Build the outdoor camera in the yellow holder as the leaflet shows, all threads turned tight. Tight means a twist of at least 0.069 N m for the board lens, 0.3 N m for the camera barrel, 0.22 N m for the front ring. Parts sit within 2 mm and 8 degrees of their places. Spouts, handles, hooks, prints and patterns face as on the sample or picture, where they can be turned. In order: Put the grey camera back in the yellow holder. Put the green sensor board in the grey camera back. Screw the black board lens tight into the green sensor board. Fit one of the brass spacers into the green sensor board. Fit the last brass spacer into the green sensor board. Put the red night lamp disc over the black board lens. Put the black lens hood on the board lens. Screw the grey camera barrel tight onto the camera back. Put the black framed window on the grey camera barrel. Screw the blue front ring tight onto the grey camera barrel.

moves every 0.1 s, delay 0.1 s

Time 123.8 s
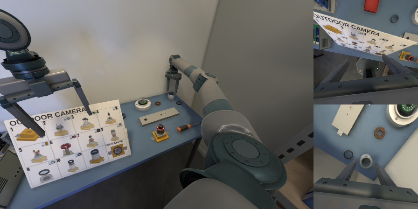C537 R533621455500600500423500564074e564563375 L422570313500600500572500570128e373516244

R500501498
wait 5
R500498498
hold
hold
R500502498
R500506498
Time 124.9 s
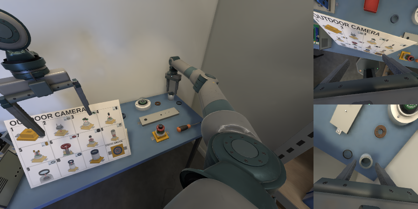C537 R533622455500600500423500564074e565563375 L422571313500600500572500570128e373516244

R500514499
R500520499e494506502
R500523498
R500521498
R500515498
